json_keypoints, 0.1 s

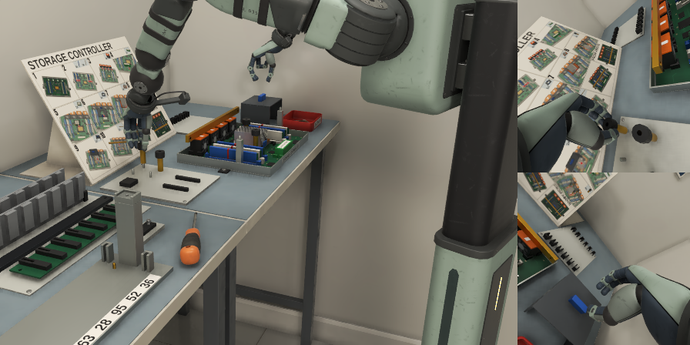R 673 -250 133, 1 0 -100, 94 35 1, 28, tips 12 19 104, 20 60 105, 5 59 105, -8 34 56. L 602 259 57, 0 0 -100, -94 34 0, 14, tips 13 -25 104, 18 -53 105, 3 -51 105, -10 -47 102. Base. Camera -434 1052 481, 61 -71 -36, -75 -66 2
{"right": {"points": [671.9, -249.5, 253.5, 650.6, -257.7, 133.3, 695.3, -241.3, 133.7], "thumb": [12.5, 19.2, 104.2], "index": [19.8, 59.6, 105.2], "middle": [5.1, 59.3, 105.1], "ring": [-8.2, 33.5, 56.0]}, "left": {"points": [602.6, 259.2, 177.4, 585.9, 265.0, 57.5, 618.1, 253.3, 57.3], "thumb": [13.2, -25.3, 104.1], "index": [17.7, -53.4, 105.4], "middle": [3.4, -50.7, 105.4], "ring": [-10.3, -46.6, 102.3]}, "base": [0.0, 0.0, 0.000]}

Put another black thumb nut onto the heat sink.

{"right": {"points": [671.7, -249.8, 253.7, 650.2, -258.0, 133.5, 695.2, -241.3, 133.9], "thumb": [12.5, 19.1, 104.2], "index": [19.8, 60.3, 105.1], "middle": [5.1, 59.4, 105.0], "ring": [-8.2, 33.5, 56.3]}, "left": {"points": [601.2, 256.5, 215.1, 591.2, 259.7, 95.2, 610.2, 252.8, 95.1], "thumb": [13.7, -35.3, 101.2], "index": [17.0, -46.3, 103.3], "middle": [3.9, -45.2, 103.3], "ring": [-10.3, -46.4, 102.3]}}
